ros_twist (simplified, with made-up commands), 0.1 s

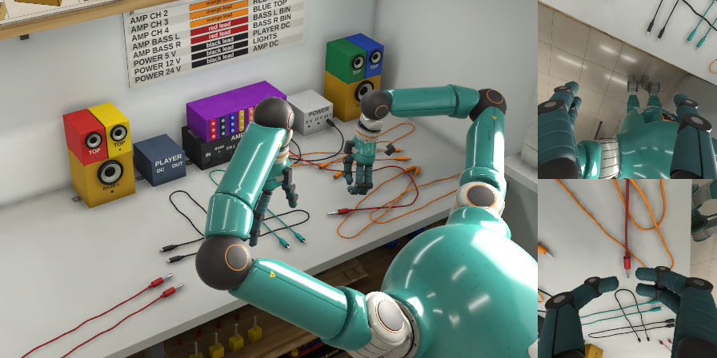R 430 -254 77, 11 15 -98, -79 62 0, 20, tips 0 -19 130, 12 18 130, -12 18 130. L 372 167 258, 0 0 -100, 0 -100 0, 126, tips 0 75 145, 12 -74 147, -12 -74 147. Base. Camera -384 1224 1231, 49 -67 -56, -80 -59 2

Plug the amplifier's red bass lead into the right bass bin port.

right_twist: {linear: {x: 0.024, y: 0.033, z: -0.065}, angular: {x: 0.00, y: 0.00, z: 0.00}}
right_gripper: {position: 0.021}
right_thumb: {thumb_x: 0.000, thumb_y: 0.000, thumb_z: 0.000}
right_index: {index_x: 0.000, index_y: 0.000, index_z: 0.000}
right_middle: {middle_x: 0.000, middle_y: 0.000, middle_z: 0.000}
left_twist: {linear: {x: 0.000, y: 0.000, z: 0.000}, angular: {x: 0.00, y: 0.00, z: 0.00}}
left_gripper: {position: 0.126}
left_thumb: {thumb_x: 0.000, thumb_y: 0.000, thumb_z: 0.000}
left_index: {index_x: 0.000, index_y: 0.000, index_z: 0.000}
left_middle: {middle_x: 0.000, middle_y: 0.000, middle_z: 0.000}
cmd_vel: {linear: {x: 0.000, y: 0.000}, angular: {z: 0.00}}
